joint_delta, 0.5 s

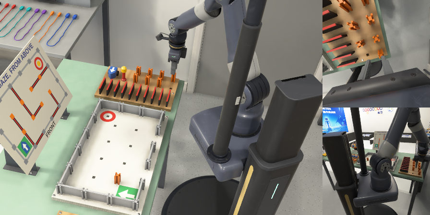R joints -19 35 100 0 46 -39, 439 132 83, -1 0 -100, 85 -53 -1, 31. Torso joints 507. Base. Camera -840 743 1168, 67 -30 -68, -35 -94 7

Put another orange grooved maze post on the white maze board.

R518523485495489486500 B500500500
